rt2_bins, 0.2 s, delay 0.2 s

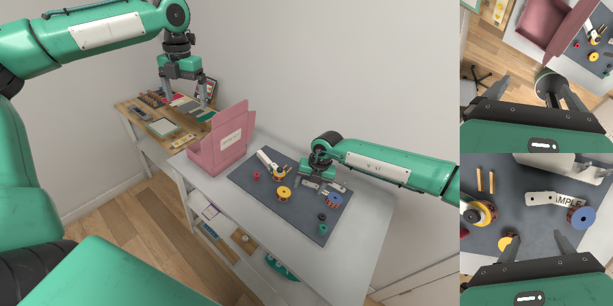R 646 -60 70, 0 0 -100, 5 -100 0, 74. L 555 363 381, 0 0 -100, 0 -100 0, 110. Base. Camera 133 35 635, 68 30 -67, 40 -92 0

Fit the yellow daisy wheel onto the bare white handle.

0 119 151 124 128 128 128 84 128 129 128 128 128 128 0 128 128 128
